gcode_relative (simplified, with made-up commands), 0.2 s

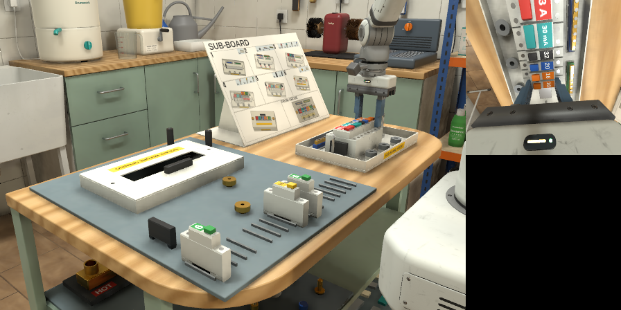R 453 -399 69, 0 0 -100, 100 -4 0, 44. Base. Camera -10 674 373, 62 -71 -34, -76 -65 -1

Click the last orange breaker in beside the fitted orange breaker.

G91 G1 X0.0 Y0.0 Z0.0 A0.1 B-0.1 C0.0 S62.1
